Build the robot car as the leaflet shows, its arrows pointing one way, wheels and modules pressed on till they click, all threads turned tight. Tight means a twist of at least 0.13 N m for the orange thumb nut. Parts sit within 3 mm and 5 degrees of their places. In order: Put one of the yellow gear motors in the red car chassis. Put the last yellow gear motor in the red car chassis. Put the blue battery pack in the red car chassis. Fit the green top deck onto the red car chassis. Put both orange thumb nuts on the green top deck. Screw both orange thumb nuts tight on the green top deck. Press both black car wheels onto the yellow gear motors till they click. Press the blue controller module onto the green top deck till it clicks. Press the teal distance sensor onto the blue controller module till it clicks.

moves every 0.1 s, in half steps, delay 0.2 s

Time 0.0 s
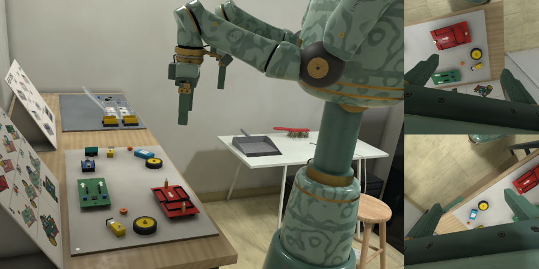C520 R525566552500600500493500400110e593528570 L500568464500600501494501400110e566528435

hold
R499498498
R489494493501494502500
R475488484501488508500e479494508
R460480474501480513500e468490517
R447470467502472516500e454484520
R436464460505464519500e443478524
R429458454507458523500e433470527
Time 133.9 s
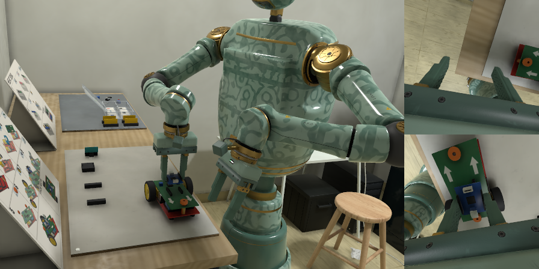C520 R495622483500600500407500463041e472572553 L524616440468594486459499591076e611563426

R500500500500500500500
hold
R501500502
R501510504498498501500
R504520505499496503500
R503520503
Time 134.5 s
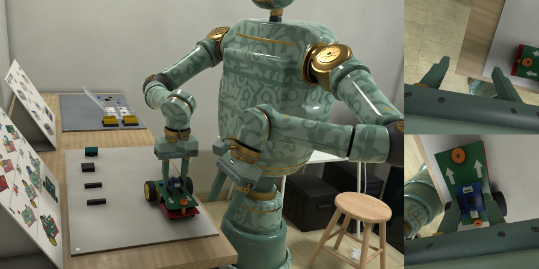C520 R496623483500600500408500461041e473574552 L524616441468594486459499591076e611563426

R502514499
R500512500
R500516500
R500520500
R500524500
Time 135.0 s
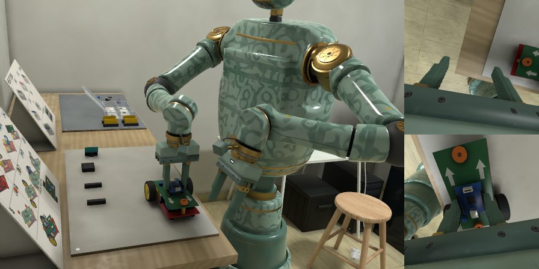C520 R496627483499600499409499459041e475576553 L524616441468594486459499591076e611563426

hold
L499500498499500498500
hold
L499500498500500500500
hold
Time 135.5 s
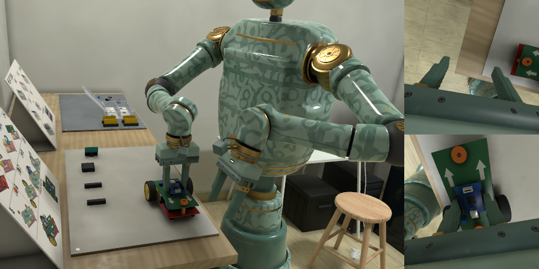C520 R496628483499600499409499459041e475577553 L524616441469594486459500591076e610563426

hold
R500508500
R500500500502500499515
hold
R501498502
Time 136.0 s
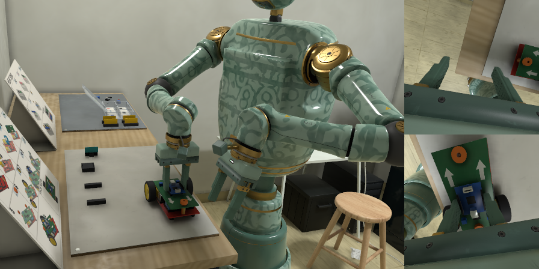C520 R496628483499600499409499459055e475577553 L524616441469594486459500591076e611563426

hold
hold
hold
hold
R498478501
R492458507500504500500
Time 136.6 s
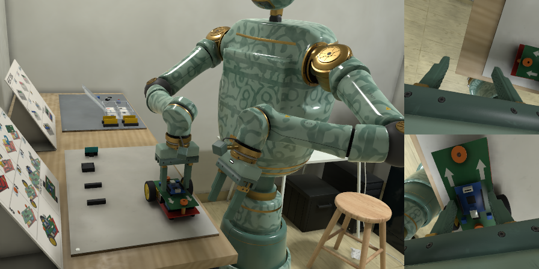C520 R496628483499600500409499459056e475577553 L524616440469594486459500591076e611563426

R469458531498518501500
R446472555500534500476
R428488570499544498500e449494575
R424500576499546498500e455502585
R423504579502546499500e461500588
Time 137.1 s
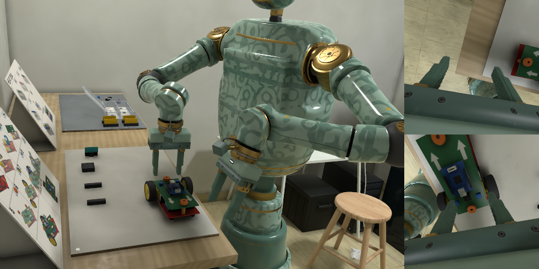C520 R488620491499600499403499475041e467572559 L524616441469594486459500591076e611563426

R420504577502548499500
R420504575500548500500
R421506575500546500500
R424506576502546499500
R424504576501546497500
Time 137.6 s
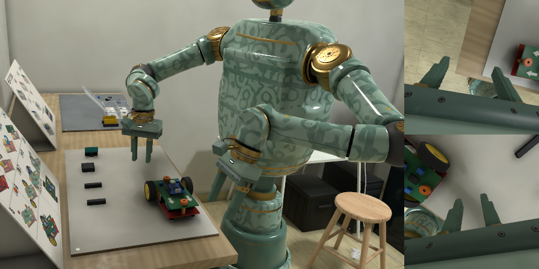C520 R466621512500600498402500520032e457571583 L524616441469594486459500591076e611563426

R422504577500548500500
R421504575500548500500
R421504575500546500500
R421504575500546500500
R422504577502546499500
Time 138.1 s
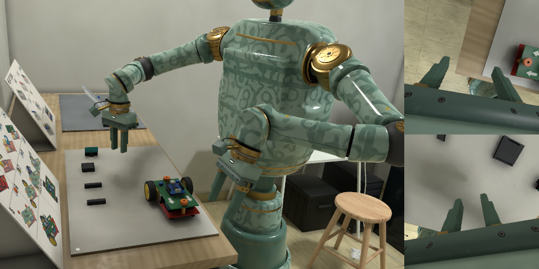C520 R445623532500600498420502560032e454568604 L524616441469594486459500591076e611563426

R423504574502546499500
R423504574500546500500
R427504568500542500500
R445502553500532500500
R462500536500522500500
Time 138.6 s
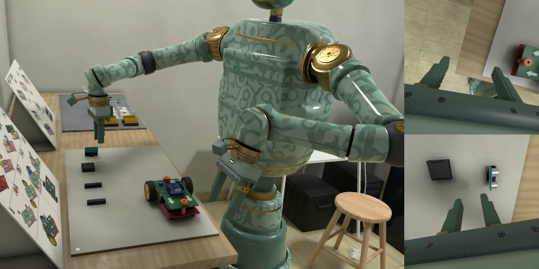C520 R423624553501600498452502588032e455564618 L524616441469594486459500591076e611563426

R481500518500512500500
hold
hold
hold
hold
R498514501501498502500
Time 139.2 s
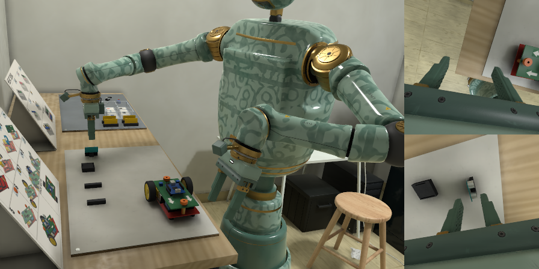C520 R416625559501600498466503594032e456562621 L524616441469594486459500591076e611563426

R498532501
R498542501
R498542501
R502538499
R502530499
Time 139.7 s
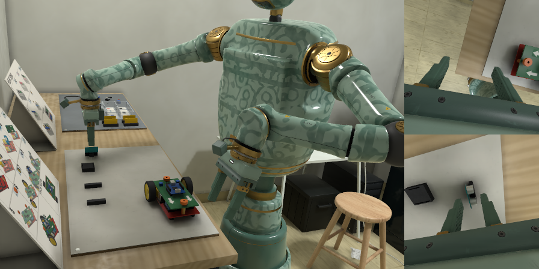C520 R416633559501600498465502594032e457566620 L524616441469594486459500591076e611563426

R500516500
hold
hold
R503498501500498500468
hold
R500500500
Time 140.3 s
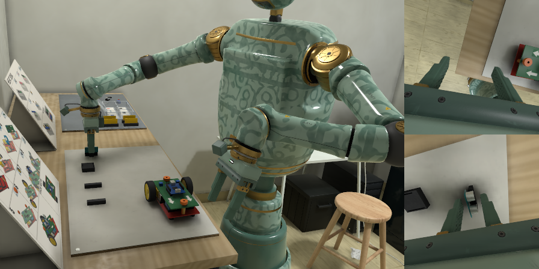C520 R416637559500600498465502594032e457568619 L524616441469594486459500591076e611563426

hold
hold
hold
R500478500
R505454496500504500500
R522444479500524500500
